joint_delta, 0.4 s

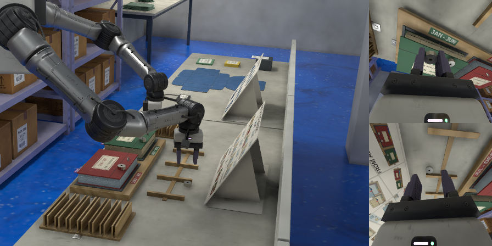R joints 44 24 -50 71 46 -90 130, 587 -211 124, 0 0 -100, -99 14 0, 45. L joints 69 30 -101 84 72 -67 -130, 530 152 122, 0 0 -100, -16 -99 0, 26. Torso joints 500. Base. Camera 180 -1899 862, 21 92 -33, 98 -20 6

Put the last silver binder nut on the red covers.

L491539517567477478689474 B500500500
